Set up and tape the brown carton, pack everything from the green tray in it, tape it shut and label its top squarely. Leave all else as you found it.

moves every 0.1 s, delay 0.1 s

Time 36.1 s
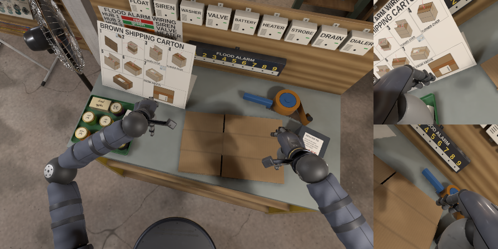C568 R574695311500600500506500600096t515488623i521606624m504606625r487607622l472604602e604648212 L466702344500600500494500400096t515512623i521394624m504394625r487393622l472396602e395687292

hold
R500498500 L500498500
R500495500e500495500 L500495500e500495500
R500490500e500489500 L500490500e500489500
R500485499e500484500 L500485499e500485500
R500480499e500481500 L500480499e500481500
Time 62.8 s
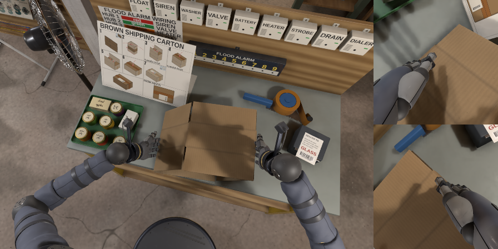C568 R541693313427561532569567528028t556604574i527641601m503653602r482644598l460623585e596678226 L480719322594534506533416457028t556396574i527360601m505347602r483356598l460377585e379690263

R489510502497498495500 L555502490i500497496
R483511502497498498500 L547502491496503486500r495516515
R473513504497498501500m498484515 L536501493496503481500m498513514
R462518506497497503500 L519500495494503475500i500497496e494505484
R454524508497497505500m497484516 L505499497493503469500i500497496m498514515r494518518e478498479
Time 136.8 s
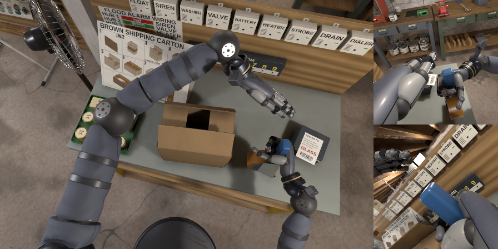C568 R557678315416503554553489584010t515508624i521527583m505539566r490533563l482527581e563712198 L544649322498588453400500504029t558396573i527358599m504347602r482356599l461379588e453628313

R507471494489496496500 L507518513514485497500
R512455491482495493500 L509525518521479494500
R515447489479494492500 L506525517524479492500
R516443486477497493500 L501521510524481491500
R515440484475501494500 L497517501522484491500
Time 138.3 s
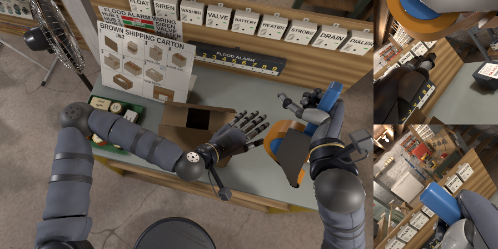C568 R557607323450522584586504550010t515508624i521527583m505539566r491534563l482528581e593662236 L538670309536589526429545446029t555396574i527357597m505347602r482355597l460377585e428638316

R489473528522500493500
R494488512511500496500e494504504
Re500502499
hold
hold
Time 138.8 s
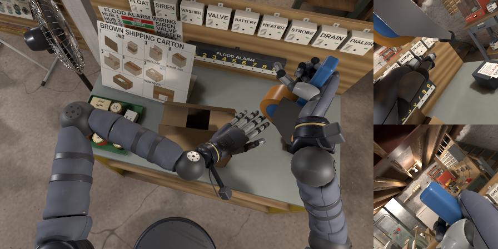C568 R554598332452503588586483547010t515508624i521527583m506539565r491534562l482527581e588665241 L538670309536590526428544446029t555396574i527357597m505347602r482355597l460377585e428638316

hold
hold
R498500501 L499500500
R499500500499500500500
hold
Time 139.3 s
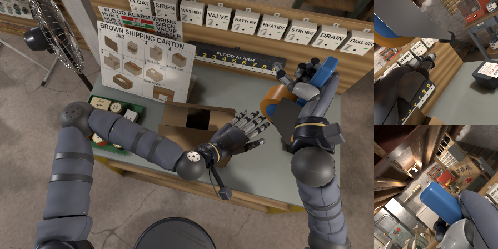C568 R554598333452503588586484548010t515508624i521527583m506539565r491534562l482527581e587665241 L538670309536590526428544446029t555396574i527357597m505347602r482355597l460377585e428638316

hold
hold
hold
B500500507
B500500521
R498499500 B500500536
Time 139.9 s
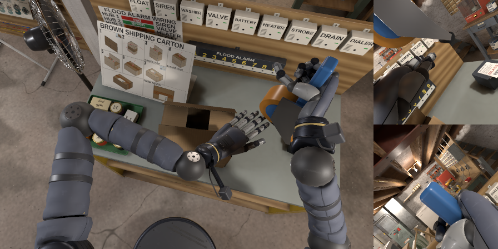C568 R553598333452503588586484548010t515508624i521527583m506539565r491534562l482527581e587665241 L537670309535590526429544446029t555396574i527357597m505347602r482355597l460377585e427638315

L497499501 B500500549
R495499501 L496500501 B500500559
B500500567
R498498499 L498499499500499500500 B500500571
B500500572
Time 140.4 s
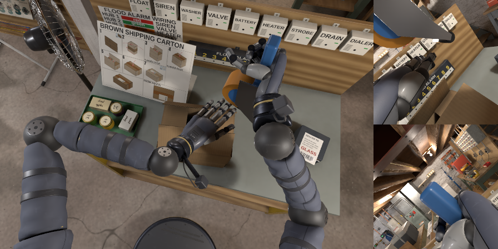C568 R524598345436503577575484564010t515508624i521527583m506539565r491534562l482527581e575665262 L513670319530590533440544433029t555396574i527357597m505347602r482355597l460377585e404638303

B500500569
R500499499 B500500564
L501500499 B500500556
B500500546
R503499499 B500500533
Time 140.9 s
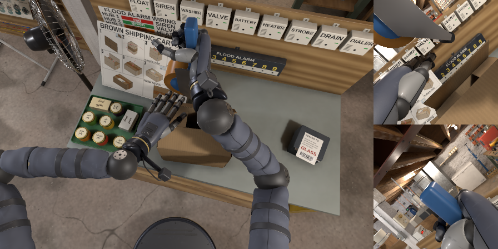C568 R484598352419503558557484581010t515508624i521527583m506539565r491534562l482527581e555665284 L480670324520590539460544420029t555396574i527357597m505347602r482355597l460377585e379638282

B500500518
L503500499
R504499499 L503500499500501500500
R503499499
L500499500
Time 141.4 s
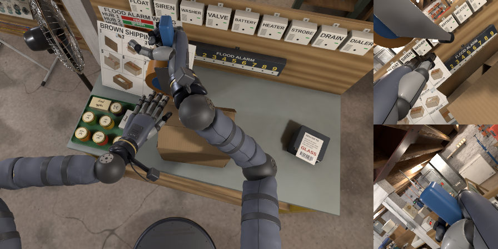C568 R475598352415503553552484584010t515508624i521527583m506539565r491534562l482527581e549665289 L472670324518590540465544418029t555396574i527357597m505347602r482355597l460377585e374638275

hold
hold
hold
hold
hold
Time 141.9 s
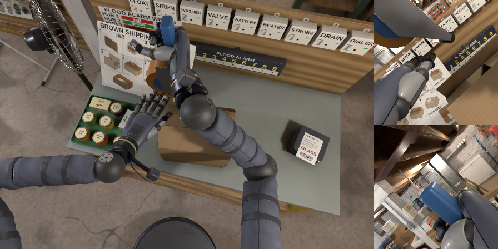C568 R475598352415503553552484584010t515508624i521527583m506539565r491534562l482527581e549665289 L473670324518590540464544418029t555396574i527357597m505347602r482355597l460377585e374638276

Re514489501
Re528476501
Re533469500
Re531466499
Re527465498
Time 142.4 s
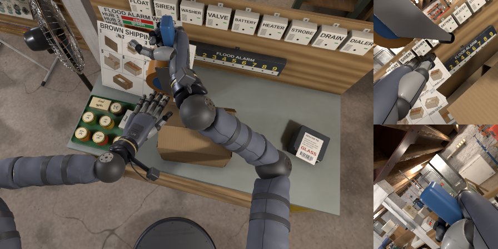C568 R475598352415503553552484584010t515508624i521527583m506539565r491534562l482527581e558657289 L473670324518590540464544418029t555396574i527357597m505347602r482355597l460377585e374638276

Re526464496
Re522463495
Re519464494
Re516463493 Le500501500
Re514464492
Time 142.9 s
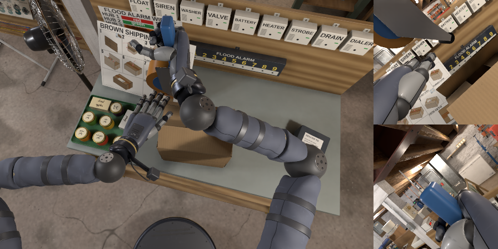C568 R475598352415502553552484584010t515508624i521527583m506539565r491534562l482527581e571639287 L473670324518590540464544418029t555396574i527357597m505347602r482355597l460377585e374638276

Re511468492
Re506481495
hold
hold
hold
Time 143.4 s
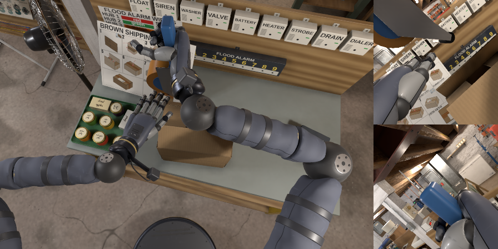C568 R475598352415503553552484584010t515508624i521527583m506539565r491534562l482527581e575627284 L473670324518590540464544418029t555396574i527357597m505347602r482355597l460377585e374638276

R498501500499500499500 L513519499500499500500
R497502501498500498500 L527535498500498500500e528524515
R498502502 L539529498e539520519
L545513499e543511519
L547506498e546507517
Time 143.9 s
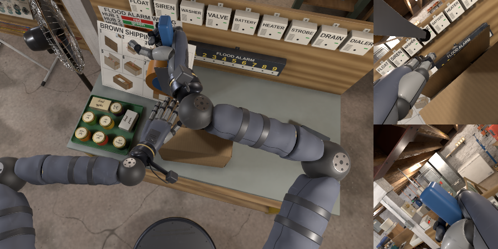C568 R474599353415504553552484584010t515508624i521527583m506539565r491534562l482527581e574627285 L485681324518590540466544417029t555396574i527357597m505347602r482355597l460377585e384645281

L546504497e546506514
L546505497e547505511
L546505498e547504508
L546505498e546504505
R497500499e496506503 L543505498
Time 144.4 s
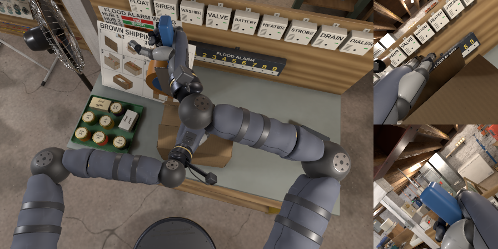C568 R474599353415504553552484584010t515508624i521527583m506539565r491534562l482527581e574627285 L511684323517590540466544417029t555396574i527357597m505347602r482355597l460377585e410648288

R479504499499499498500 L526504498
R459509499499500496500 L508502499
R454511498499500495500e461510518 L497501500
R460512498499500496500e466513514
R469512499499500497500e474506509
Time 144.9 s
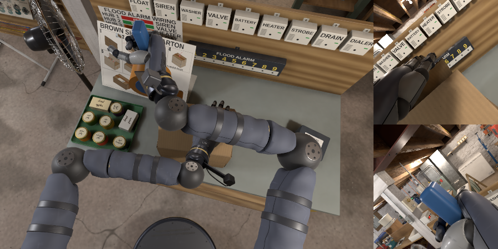C568 R459604353415509552550483585010t515508624i521527583m506539565r491534562l482527581e562631291 L520686323517590540466544417029t555396574i527357597m505347602r482355597l460377585e422650288

R474512498500500498500e476501507 L503501498
R474515498499501497500e473504507 L503508497
R470516498499500496500e473503506 L500514498
R466520498499500496500e474504505 L498520498
R466521499499500496500e473504504 L498520498
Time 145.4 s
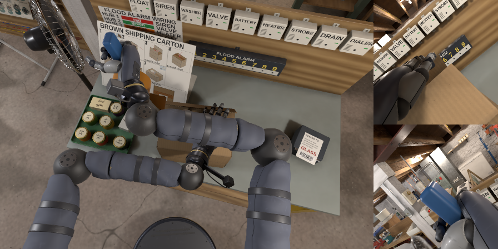C568 R443613353416513552550481585010t515508624i521527583m506539565r492534562l482527581e547634295 L520690322517590540466544417029t555396574i527357597m505347602r482355597l460377585e422652288

R472522499499500496500e475506503 L500516498e501514496
R477526498499500496500e479509501 L502515498r500501501e501518495
R479527498499500496500e480508501 L502515499t499500500e501517495
R478530499499500495500e480509500 L502519498t499500501i499502503m500501502e502517495
R480538502499500494500e482513499 L502524499497500501500r500503504e502523492
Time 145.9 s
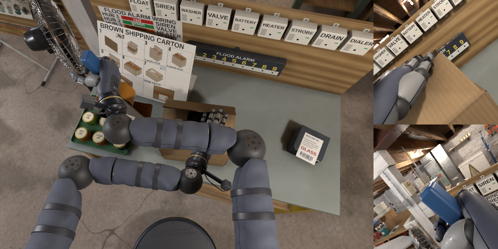C568 R428627351417519552548478585010t515508624i521527583m506539565r492534562l482527581e534639296 L520697321519589542467546418030t553395573i527355595m504345600r482353595l460377585e422659286

R484548503498500493500e485518498 L503528499496500501500t502501501i499503504m500502503e502528489
R490551502498500493500e489527496 L502532498495500502500m500503504r501504505l500503503e502530487
R494551501499500492500e491531494 L502531499494500502500r501503503l500503503e502528487
R497552500498500491500e494528494 L501522501m501504504l500504504
R499550498498500491500e498520495 L500513501i500503503m501505505r501503504l500500499
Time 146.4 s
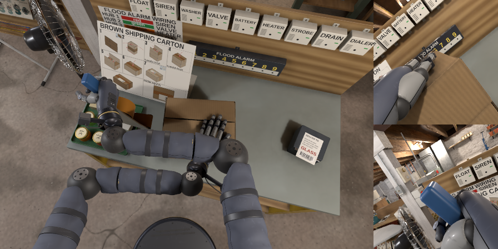C568 R420654352420530552545474585010t515508624i521527583m506539565r492534562l482527581e526652295 L521709320518590540466544417030t555396574i526356597m504345601r482354596l460378586e423673280

R501532498499500494500e499509498 Lm501504504r501503504l500499498
R501510499e499501500 Li500501501m501502502l500499497
Re499497501 Lr500502502l500499497
Ll500499497
Ll500499496
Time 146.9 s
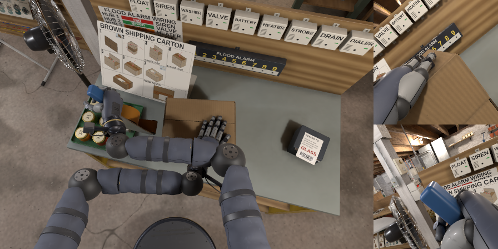C568 R420665351422535552544472585010t515508624i521527583m506539565r492534562l483527581e526658293 L521710320518590540466543417029t555396574i527357597m505347602r483355598l460378587e423674280

Lm500502502r500503502l499498495
R501499501 Lr499503502l499498495
R502499501 Ll500500499
R502499501 Ll500499500
Li500503502m499502502r499501502
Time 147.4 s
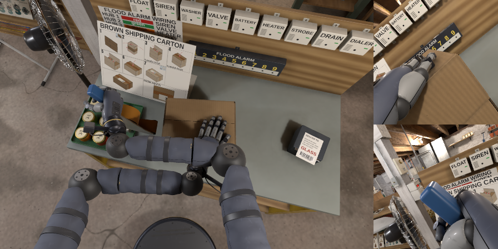C568 R421665352422535551544472585010t515508624i521527583m506539565r492534562l483527581e526657293 L521710320518590539466543417030t555396574i527356596m505347601r483356597l460376582e423674280

Lm499502503l500500501
Lm500503503l500502503
R502499501499499498500 Li500503503m500503503r500503503
R504499502499496498500 Li500504505
R510499502499495499500 Lm500503504r500503503
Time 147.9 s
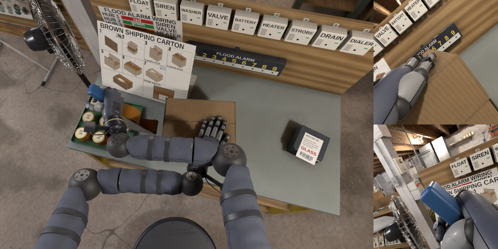C568 R421665352421536550542472586010t515508624i521527583m506539565r492534562l483527581e526657293 L521710320518590539466543417029t555396574i527357596m505347601r482355597l460377584e423674280

R519499500e523498501 Li499503504m499502503r499503504
R525498498500499499500e527498500 Li499504504m499503504
R526498498e526499499 Li499503504m499503503
R521495499e521505497 Lr500503503
R513489500499500499500m499503498r498503497 Lr500502502
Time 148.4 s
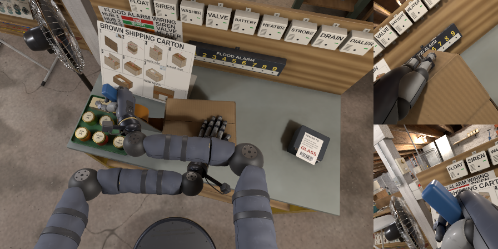C568 R431664351419534547539472588009t515508624i521527583m506538565r492533563l483527581e538657293 L522710320518590539465543417029t555396574i527357597m504347603r483356599l460377585e423674280

R507484501499500499500m498504498r496502496
R505482501m497504499 Li499503503m499502502r499502502
R505482500500499498500r496501494
R506481500500499499500m498503496
R506481501m500502495r499501492 Lr499501502
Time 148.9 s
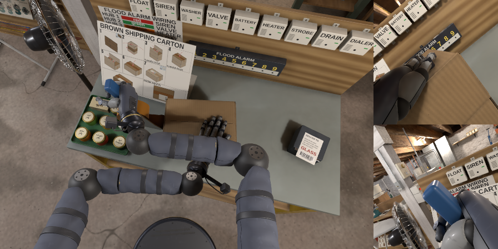C568 R434655350417531547540474588010t515508624i521527583m504539567r489533565l482528582e541658293 L522710320518590539465543417029t555396574i527356597m504347602r483356598l460377585e423674280

R506482501499500498500e504485503 Lm499502503
R505482501500500498500e504486503 Lr499502502
R505481501500500499500e505489502 Li498503504r499505504
R506483500499500500500e505489502 Lr499504504
R507486500499500500500m501502497r501503497e507491501 Lm499502502r499502501
